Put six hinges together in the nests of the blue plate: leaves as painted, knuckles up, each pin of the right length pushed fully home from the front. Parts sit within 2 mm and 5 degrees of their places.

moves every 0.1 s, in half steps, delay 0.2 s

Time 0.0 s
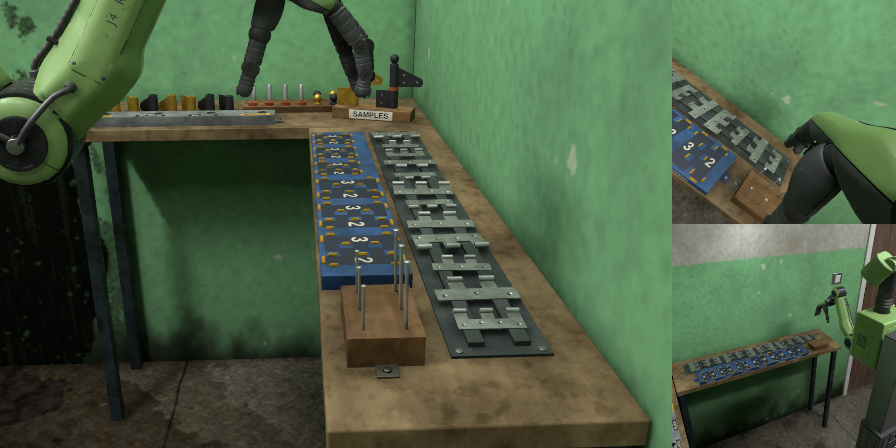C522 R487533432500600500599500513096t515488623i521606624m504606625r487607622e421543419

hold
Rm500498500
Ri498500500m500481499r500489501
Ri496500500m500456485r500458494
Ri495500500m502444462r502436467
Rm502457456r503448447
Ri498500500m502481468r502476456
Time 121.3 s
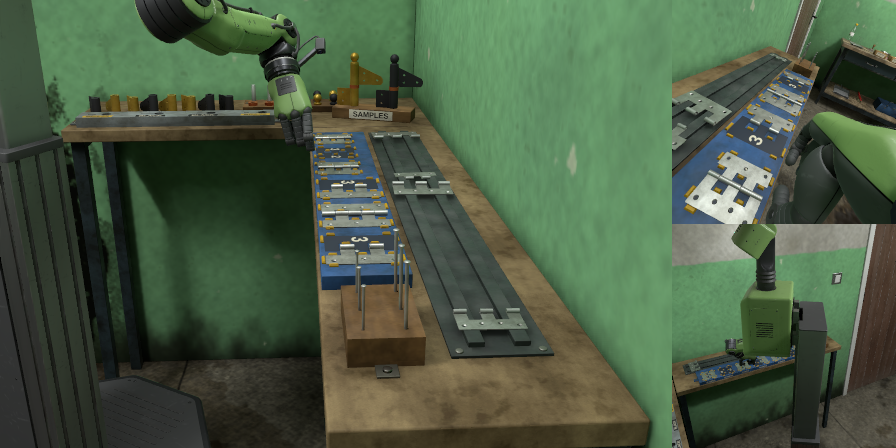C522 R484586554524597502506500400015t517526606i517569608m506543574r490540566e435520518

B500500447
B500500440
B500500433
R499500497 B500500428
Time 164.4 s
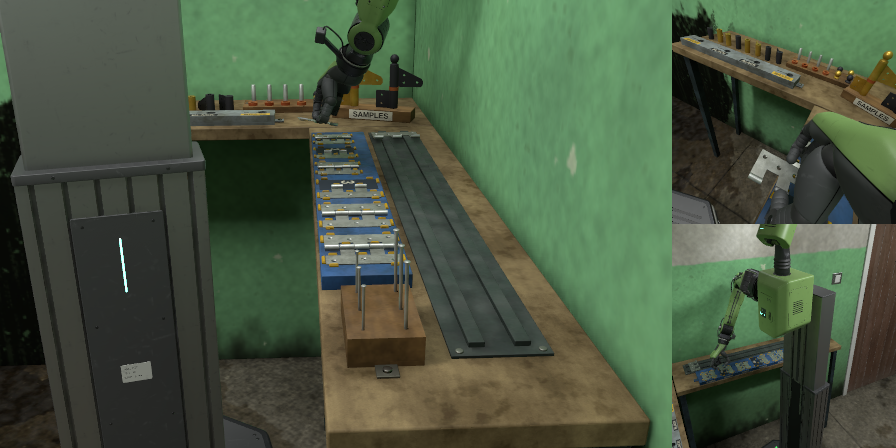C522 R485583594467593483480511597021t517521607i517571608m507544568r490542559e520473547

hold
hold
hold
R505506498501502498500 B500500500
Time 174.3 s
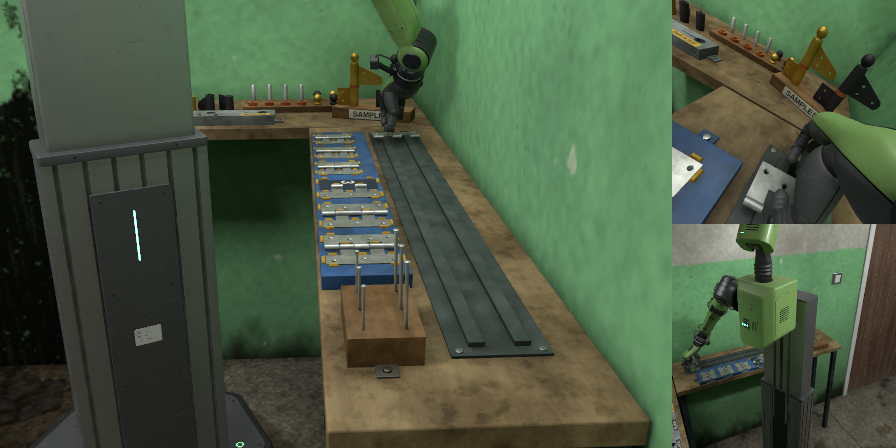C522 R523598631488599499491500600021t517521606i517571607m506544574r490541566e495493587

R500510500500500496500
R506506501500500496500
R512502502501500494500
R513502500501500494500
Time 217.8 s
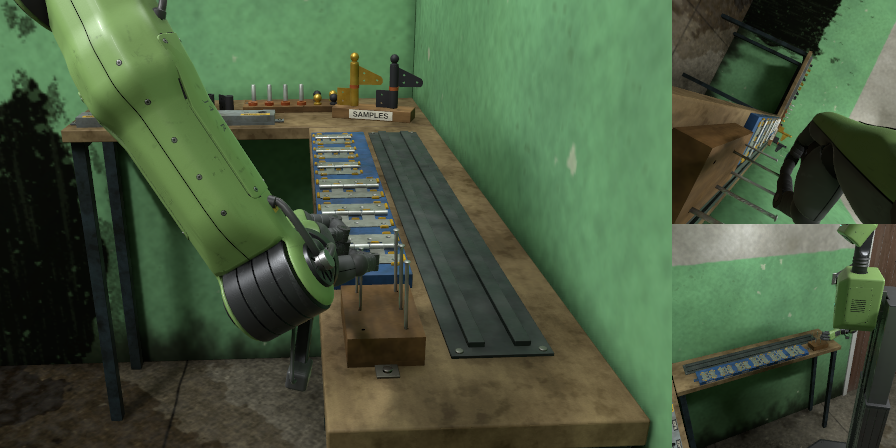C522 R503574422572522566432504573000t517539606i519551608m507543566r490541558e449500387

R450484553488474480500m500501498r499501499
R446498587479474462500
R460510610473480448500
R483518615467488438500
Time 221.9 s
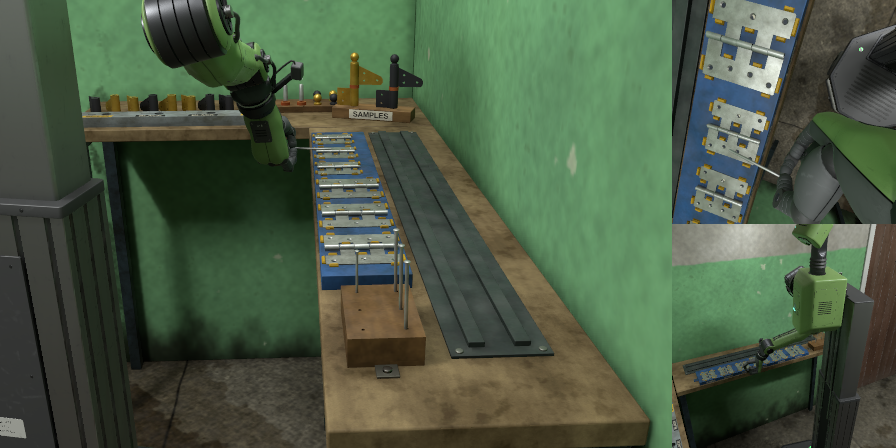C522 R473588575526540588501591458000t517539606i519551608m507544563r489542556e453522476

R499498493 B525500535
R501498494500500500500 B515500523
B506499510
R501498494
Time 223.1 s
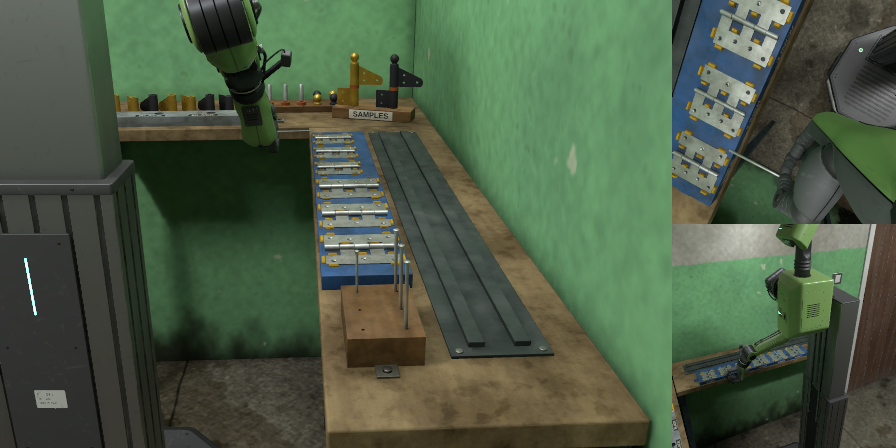C522 R465588595516540590505591459000t517539606i519551608m507544563r489542556e456522495

R500512482494500499500
R500518473491502500500
R503522468491502500500t501511494i503488491m500501499r500501499
R503522472494502499500
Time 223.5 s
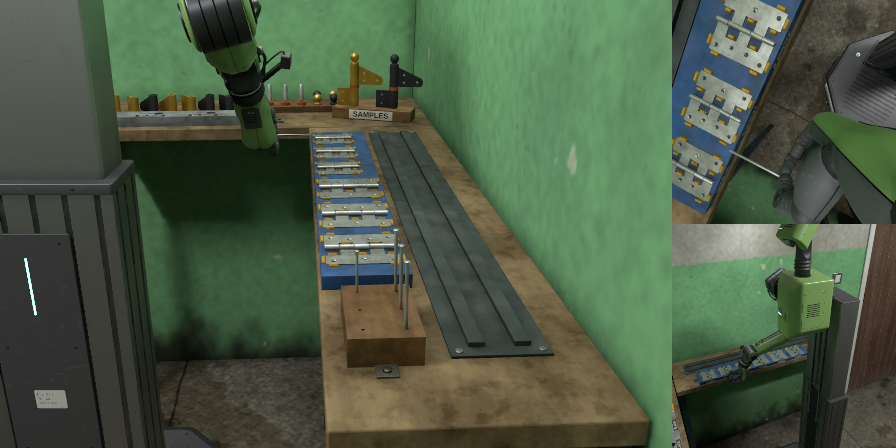C522 R465591591516544588505589455000t517539606i519551608m507544563r489542556e456521494

R505518482496500500500
R506516489
R506514497500500500500
R504508500
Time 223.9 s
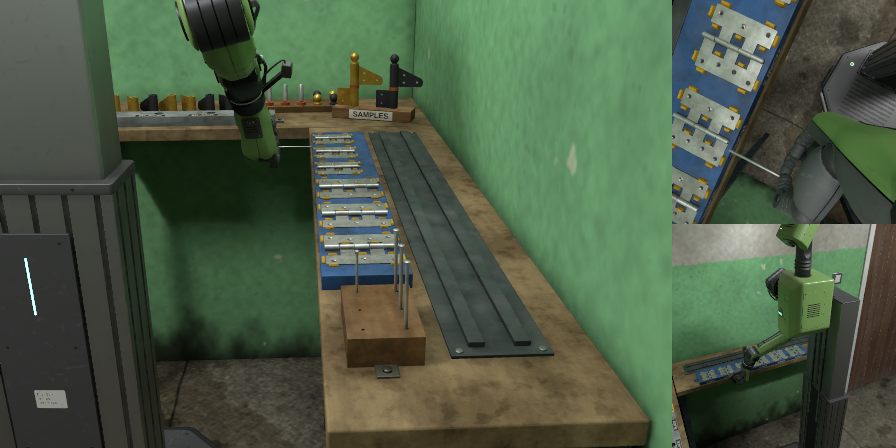C522 R466596587517547587505587452000t517539606i519551608m507545562r489543555e456521493

R504506500502500501500
hold
hold
R500498500500500500500
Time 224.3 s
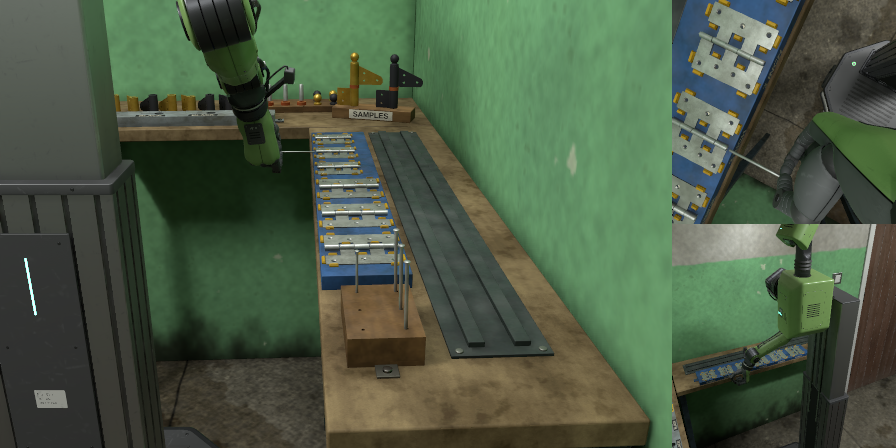C522 R467597587517546587505588453000t517539606i519551608m507545562r489543555e456521493

hold
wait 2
R500500500496500498500
R502500501494500499500
R504500500496500498500
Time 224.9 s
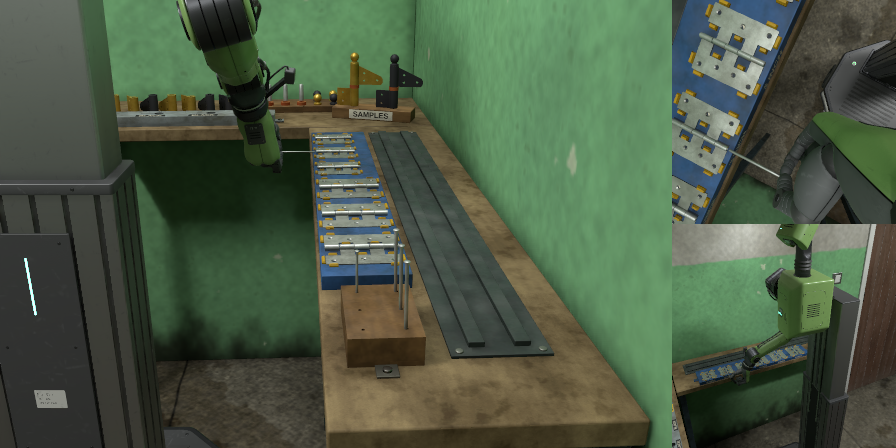C522 R467597587517547587505587452000t517539606i519551608m507545562r489543555e456521493

R506500501503500499500
R511500501506500501500
R512500499509500500500
R507500499
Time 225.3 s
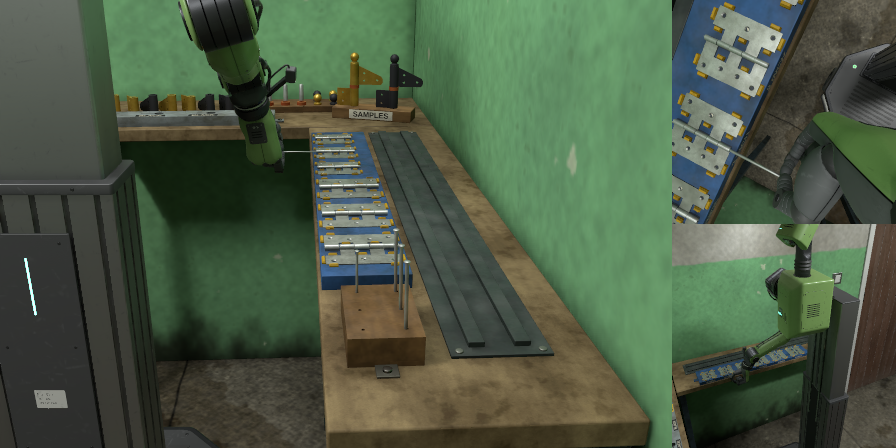C522 R469596587518546587506588452000t517539606i519551608m507545562r489543555e457520493

R503500499
hold
hold
R509500500504500500500
R516500499506502501500
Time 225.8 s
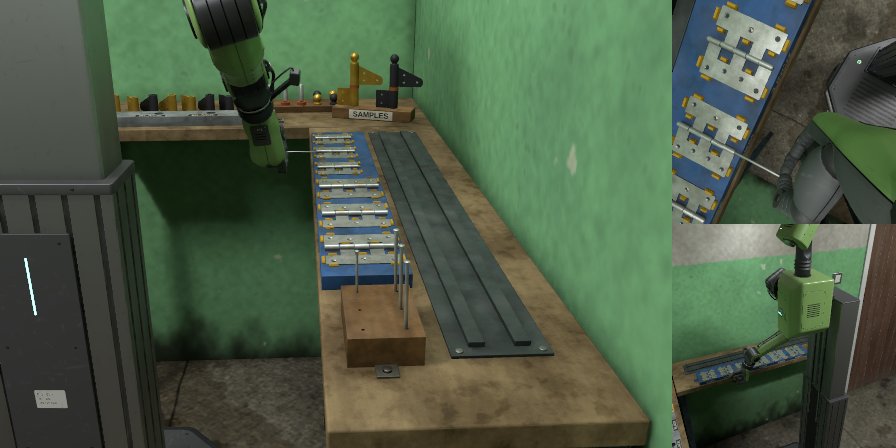C522 R470596587517544588506589455000t517539606i519551608m507545562r489543555e458520493

R522502500509500500500
R526502502512500499500
R529500501511500501500
R527500500511500501500
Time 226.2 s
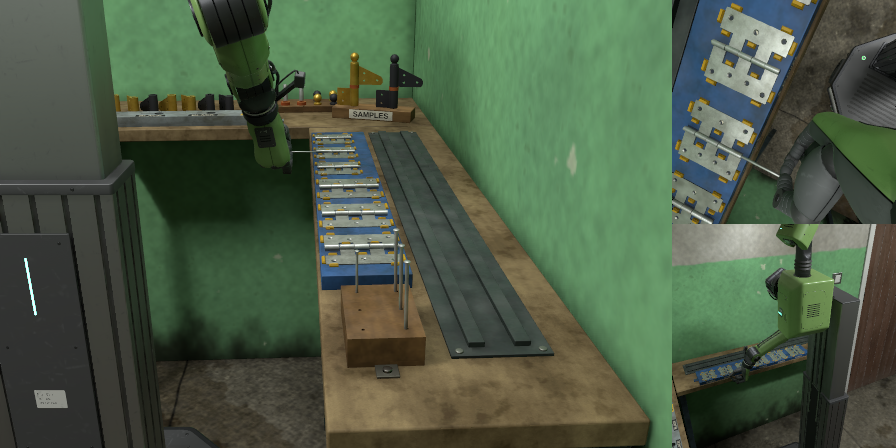C522 R473597587517539590505591460000t517539606i519551608m507545562r489543555e462518492

R521500499
R513500500504500500500
R506500501
hold
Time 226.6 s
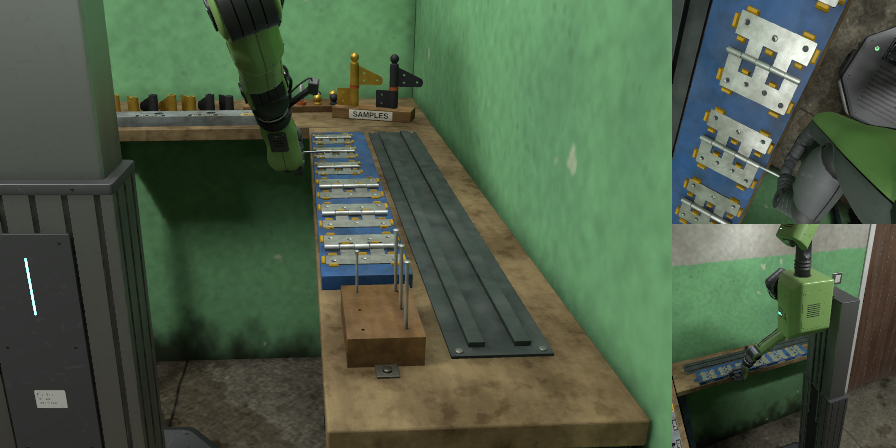C522 R478596587517533593505594466000t517539606i519551608m507545562r489543555e465516492

hold
hold
hold
Rt500506497i501493495
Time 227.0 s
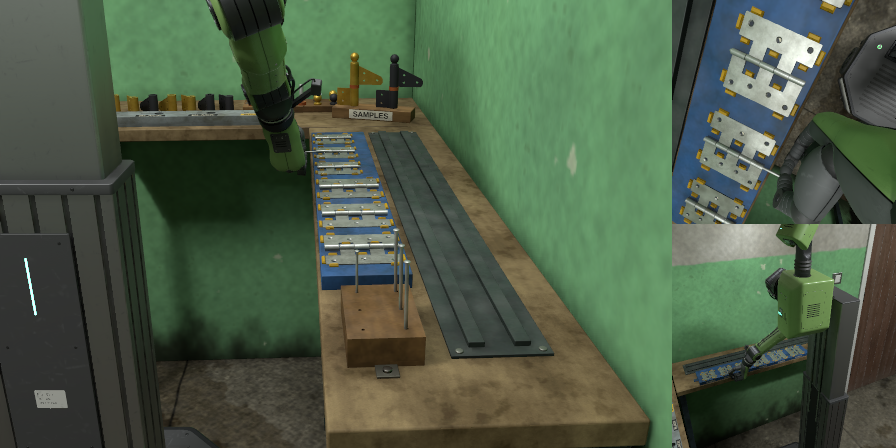C522 R479596587517532593505594466000t517539606i519551608m507545562r489543555e465516492

Rt500499500i500499500
R500500500t500498500i500501500
Rt500497500i500503500
Rt500496500i499505500
Rt500493501i499510500m500499504r500498504
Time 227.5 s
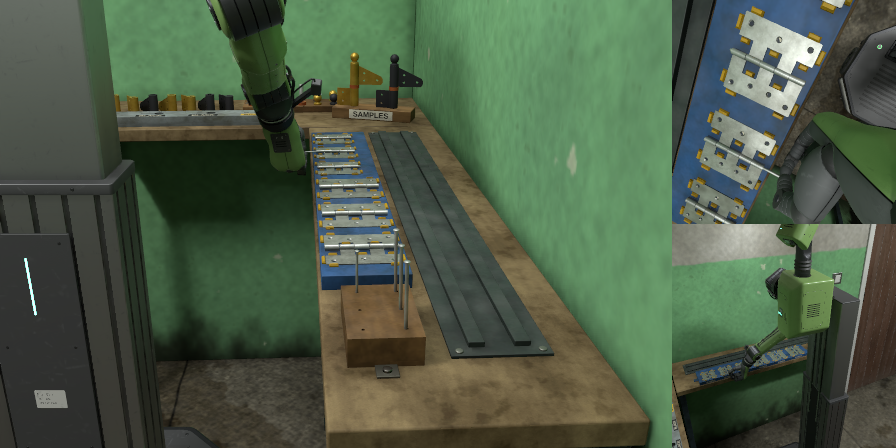C522 R479596587517532593505594466000t517538606i519552608m507545562r489543555e465516492

Rt500496500m500499506r501497506
Rr501498507
Rm499500506r500499506
Rm499500506r500500505
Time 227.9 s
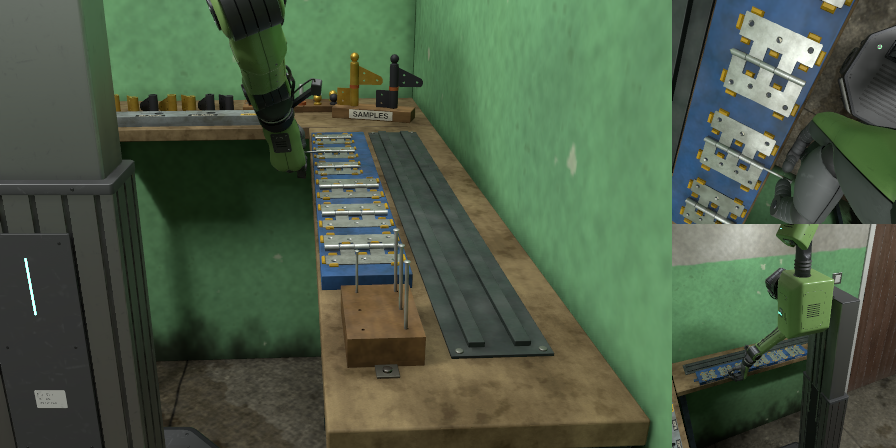C522 R479596587517532593505594466006t517532607i518561608m507544567r490541560e466516492

R499498497m500499505
R500496491498500499500
R502494483496500500500
R501492476496500500500m500500501
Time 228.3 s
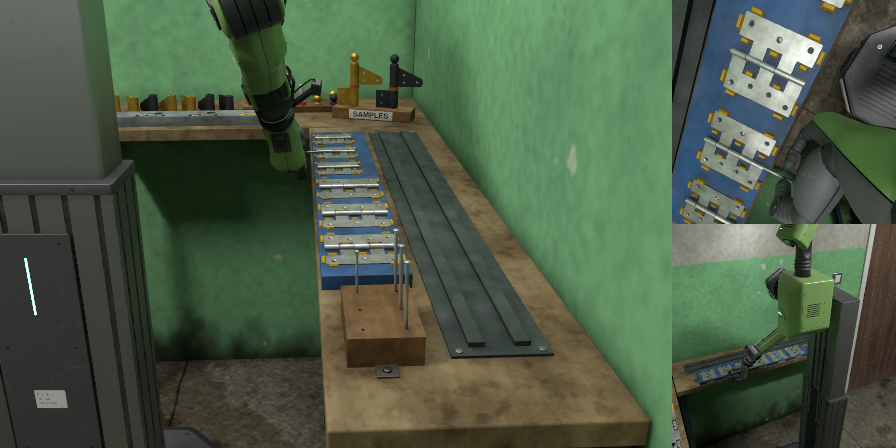C522 R479596587517533593505594466006t517532606i518562608m506544573r490541566e466516492

R498488474497506505500t500505500i500494500
R491484477502518514500
R490480485508536524500
R490478497515552537500i501494499
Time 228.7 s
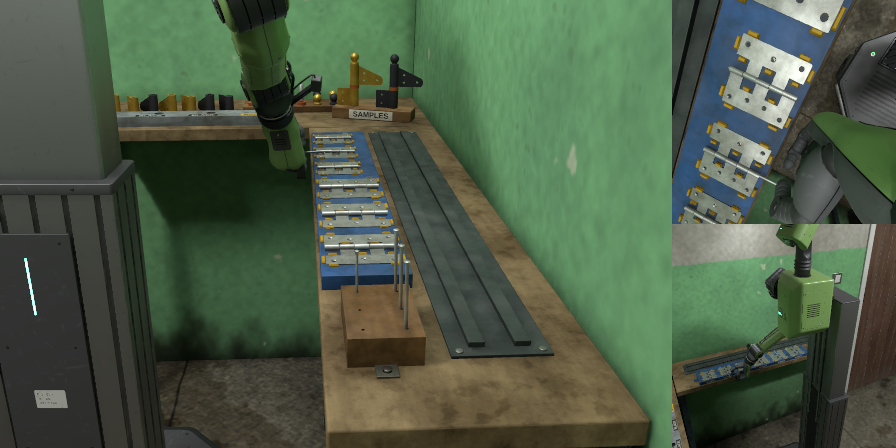C522 R479594582520535591501593464002t517534607i518560609m507543574r490541566e468513488

R492482503522562545500i501494499
R495486506522564548500t500501500
R495488509521564550500t500502500
R494490511521562551500t500504500
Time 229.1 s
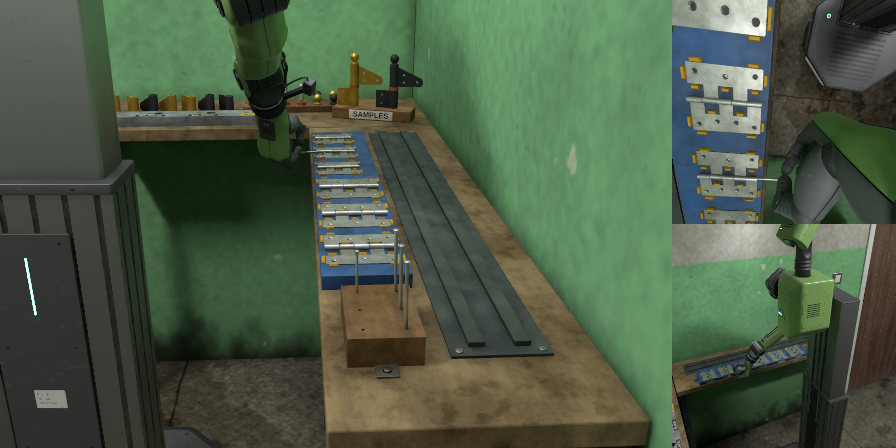C522 R478590581545534583463591482000t517537607i519553608m507543574r490541566e468511487

R495492509521562551500t500504500
R497492510520562553500t500502500
R496492512519560555500t501502498i501497498m500500499r500500499
R496490512518558557500m500500497r500500497
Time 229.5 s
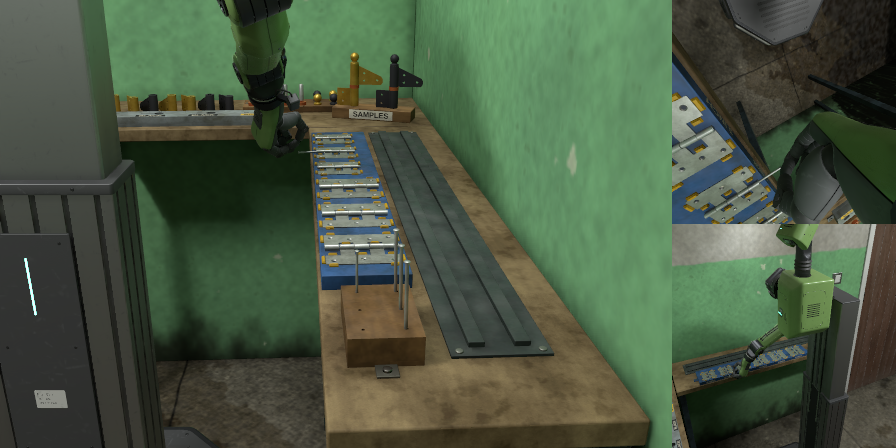C522 R478588582564545562431569521000t517540607i519552608m507543574r490541566e470511488

R496490512515558558500
R496490512514558559500i500497499m500500497r500500497
R498490512513554557500m500500497r500500498
R499492511511550553500r500500498
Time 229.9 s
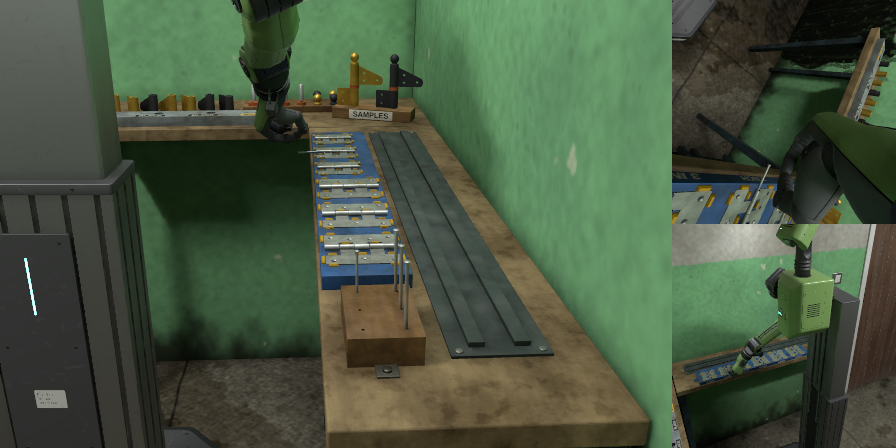C522 R477587584564566540428533561000t518540606i520551607m507543572r490541563e474509489

R499494511508542545500m500500498
R500498509506532532500
R501500507503520520500
R501500503t500502499i500498499
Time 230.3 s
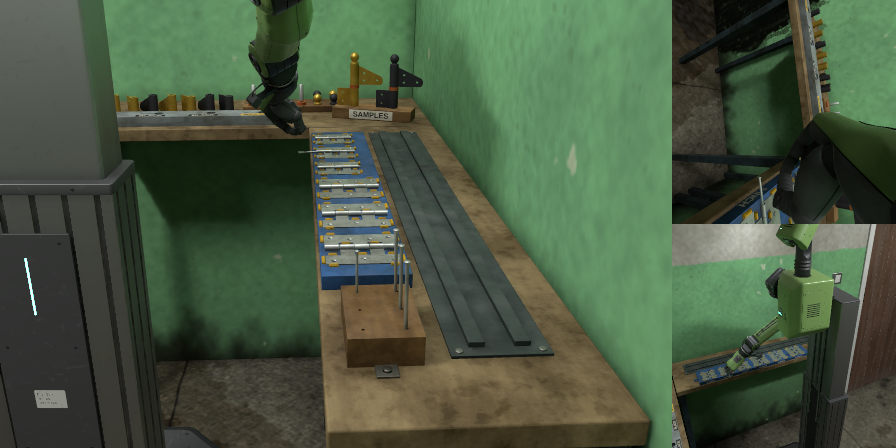C522 R476586586547584526446504584000t518539606i519551607m507544569r490541561e478508491

hold
R500500500500500500500
Ri500499499
hold
R498504499t500501499
R496514500
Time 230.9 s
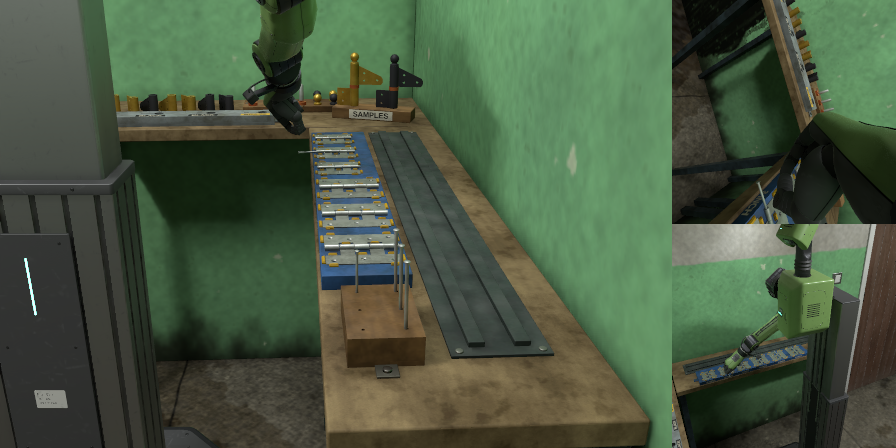C522 R476586586544587524452500588000t517539606i519551607m507543568r490541561e479507491

R491524500500502500500
R486532502500504500500
R486534502
R493528501500502500500
